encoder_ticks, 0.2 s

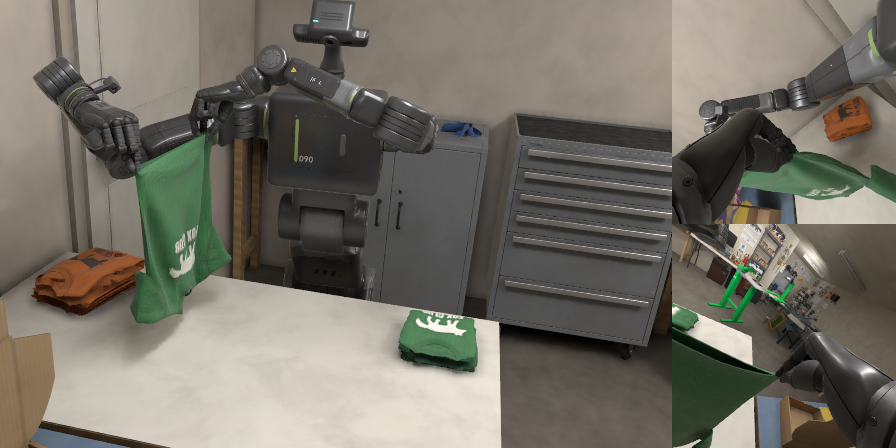R joints 73 44 -20 72 101 -93 -40, 537 -293 1200, 17 39 -91, 38 82 43, 0, tips 8 47 124, 18 48 125, 6 46 62, -10 43 56, -22 41 51. L joints 106 -2 -70 103 78 -60 20, 292 -240 1202, 26 -25 -93, 1 97 -26, 0, tips 13 -40 125, 24 -47 125, 6 -50 126, -10 -43 56, -22 -42 51. Torso joints 311. Base. Camera 1689 217 1590, -92 -10 -37, -13 99 7
2876,2552,1822,2865,3201,988,1595,0,8,47,124,18,48,125,6,46,62,-10,43,56,-22,41,51,3255,2028,1247,3216,2931,1364,2280,0,13,-40,125,24,-47,125,6,-50,126,-10,-43,56,-22,-42,51,311,0,0,2048

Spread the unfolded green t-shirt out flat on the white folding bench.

2862,2550,1821,2883,3196,1001,1602,0,19,81,106,24,17,105,7,45,63,-10,43,56,-21,41,51,3238,2046,1245,3231,2938,1372,2255,0,20,-75,106,18,-31,116,4,-32,115,-10,-42,56,-22,-42,51,311,0,0,2048
